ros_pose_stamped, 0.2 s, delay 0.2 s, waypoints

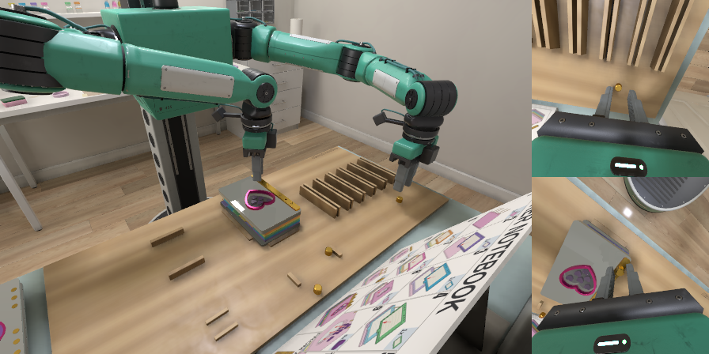R 513 -8 75, 0 0 -100, -72 69 0, 22. L 747 257 59, 0 0 -100, -1 100 0, 27. Base. Camera 996 -348 449, -67 50 -55, 60 80 0
right_pose: {position: {x: 0.5130, y: -0.0078, z: 0.0749}, orientation: {x: -0.392, y: 0.920, z: 0.000, w: 0.001}}
right_gripper: {position: 0.0215}
left_pose: {position: {x: 0.7472, y: 0.2566, z: 0.0595}, orientation: {x: 0.006, y: -1.000, z: 0.001, w: 0.001}}
left_gripper: {position: 0.0269}
base: {forward: 0.0000, left: 0.0000, turn_left: 0.000}

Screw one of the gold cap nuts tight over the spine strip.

right_pose: {position: {x: 0.5132, y: -0.0075, z: 0.0752}, orientation: {x: -0.391, y: 0.921, z: 0.000, w: 0.001}}
right_gripper: {position: 0.0000}
left_pose: {position: {x: 0.7470, y: 0.2567, z: 0.0594}, orientation: {x: 0.001, y: -1.000, z: -0.002, w: -0.004}}
base: {forward: 0.0002, left: 0.0002, turn_left: 0.001}
